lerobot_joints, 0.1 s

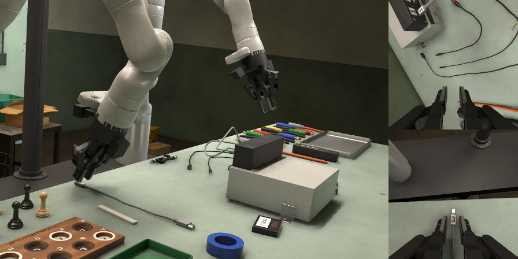R joints 20 29 -9 118 -13 58 -25, 252 -148 41, -47 5 -88, 11 99 0, 21. L joints -8 1 4 121 -16 32 139, 473 375 187, 47 -4 -88, -79 42 -44, 21. Camera 853 -903 340, -42 89 -19, 89 44 11
{"right_j1.pos": 19.6, "right_j2.pos": 29.0, "right_j3.pos": -8.7, "right_j4.pos": 117.6, "right_j5.pos": -13.2, "right_j6.pos": 58.0, "right_j7.pos": -24.8, "right_grip.pos": 25, "left_j1.pos": -8.4, "left_j2.pos": 0.9, "left_j3.pos": 4.1, "left_j4.pos": 120.9, "left_j5.pos": -15.7, "left_j6.pos": 32.4, "left_j7.pos": 139.4, "left_grip.pos": 25}

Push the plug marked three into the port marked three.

{"right_j1.pos": 19.7, "right_j2.pos": 29.9, "right_j3.pos": -8.7, "right_j4.pos": 118.2, "right_j5.pos": -13.3, "right_j6.pos": 56.4, "right_j7.pos": -24.5, "right_grip.pos": 25, "left_j1.pos": -8.3, "left_j2.pos": 0.9, "left_j3.pos": 4.0, "left_j4.pos": 120.9, "left_j5.pos": -15.5, "left_j6.pos": 32.3, "left_j7.pos": 139.0, "left_grip.pos": 25}
